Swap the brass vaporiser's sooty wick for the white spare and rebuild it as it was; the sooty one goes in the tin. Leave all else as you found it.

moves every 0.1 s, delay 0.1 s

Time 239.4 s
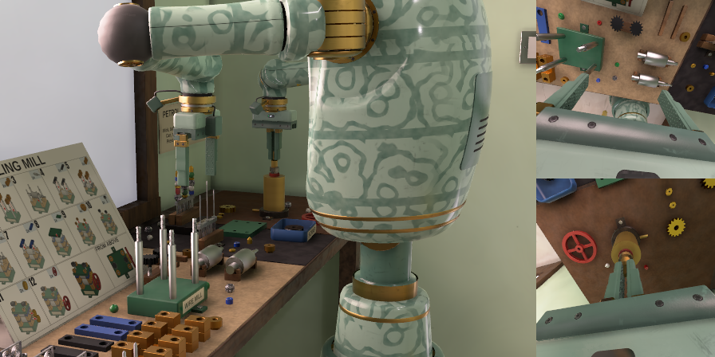C511 R504583759499600500407499537006e575519745 L468571614500600500537500593110e448502546

hold
hold
R500500500
hold
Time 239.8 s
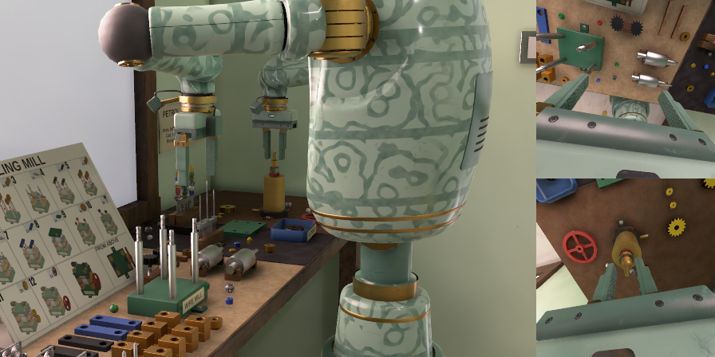C511 R504583759499600500407499537030e575519745 L468571614500600500537500593110e448502546

R500493500
R501484500500500499540
R501473500500500500540
R502465499500500500535
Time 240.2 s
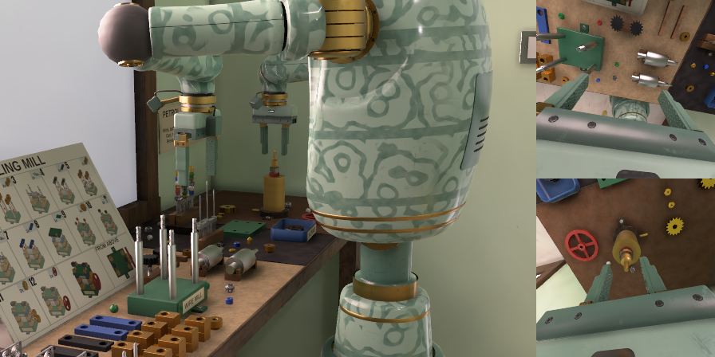C511 R505579759500600500407500537060e575517745 L468571614500600500537500593110e448502546

R507467491
R514474482
R521482472
R526488465
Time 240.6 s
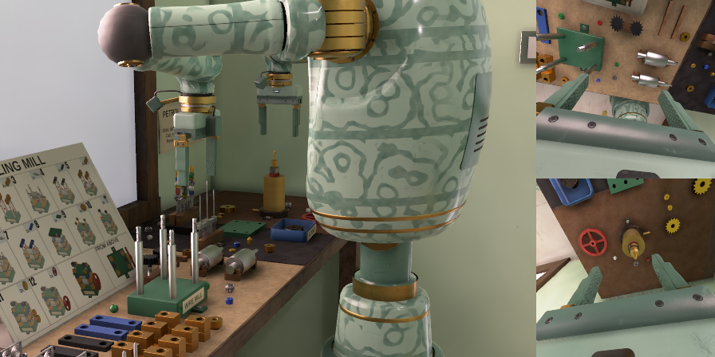C511 R509566754500600501407499537079e580510747 L468571614500600500537500593110e448502546

R524492467
R517495476
R509498487 L500500500
R504500495
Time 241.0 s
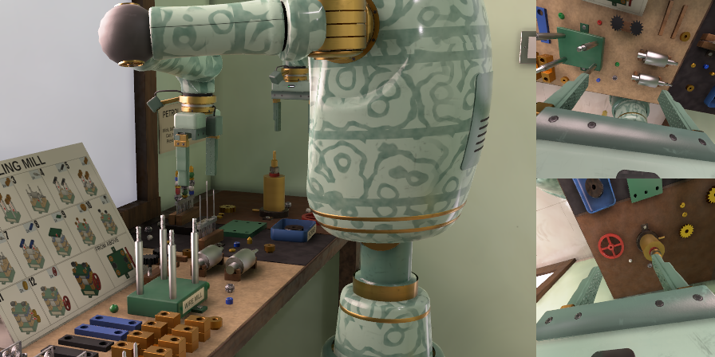C511 R517563742500600501407499537079e589502746 L469571614500600500537500593110e448502546

hold
hold
hold
hold
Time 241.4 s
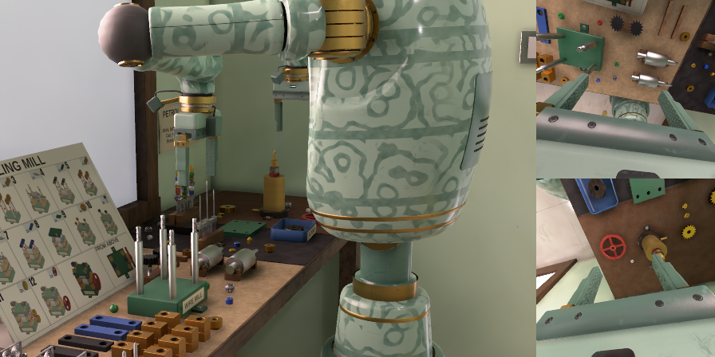C511 R518563742500600500407500537079e590501746 L468571614500600500537500593110e448502546

hold
hold
hold
hold
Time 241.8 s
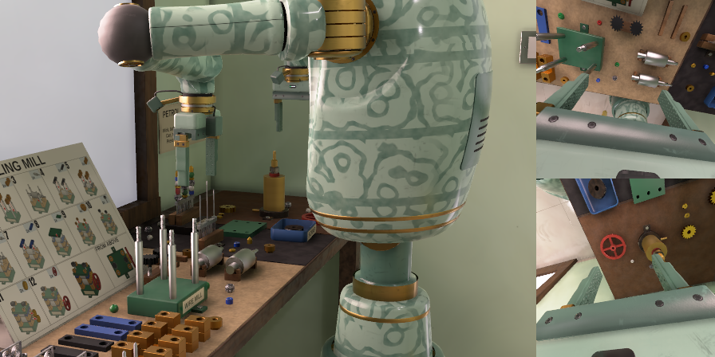C511 R518563742500600500407500537079e590501746 L468571614500600500537500593110e448502546

done
